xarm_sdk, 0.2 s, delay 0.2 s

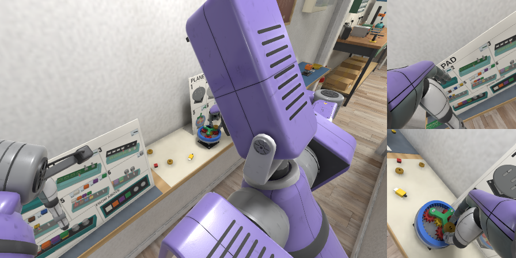R 440 -364 977, 0 0 -100, 95 31 -1, 9, tips 15 30 124, 15 65 125, 6 44 63, -10 42 56. L 391 308 1173, 0 0 -100, -100 0 0, 96, tips 15 12 123, 21 -106 124, 4 -106 125, -13 -107 122. Base. Camera 33 302 1544, 50 -62 -61, -76 -65 3
right.set_servo_cartesian([439.7, -363.8, 977.4, -179.7, 0.1, 108.3])
right.set_gripper_position(82)
right.move_thumb(14.6, 30.1, 123.8)
right.move_index(15.0, 64.6, 125.3)
right.move_middle(6.5, 44.2, 63.3)
right.move_ring(-9.9, 42.3, 56.3)
left.set_servo_cartesian([390.9, 308.3, 1173.2, -180.0, 0.0, -90.0])
left.set_gripper_position(850)
left.move_thumb(15.0, 12.0, 123.1)
left.move_index(21.1, -105.6, 124.2)
left.move_middle(4.0, -106.2, 125.3)
left.move_ring(-12.6, -106.9, 121.5)
base.move(0.0, 0.0, 0.0)

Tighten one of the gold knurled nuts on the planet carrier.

right.set_servo_cartesian([439.6, -363.6, 977.7, -179.6, 0.0, 63.8])
right.set_gripper_position(0)
right.move_thumb(16.1, 42.3, 120.5)
right.move_index(17.1, 50.3, 121.0)
right.move_middle(6.4, 44.4, 62.9)
right.move_ring(-9.9, 42.4, 55.9)
left.set_servo_cartesian([391.0, 308.2, 1173.2, -180.0, 0.0, -90.0])
base.move(-0.1, -0.1, 0.0)
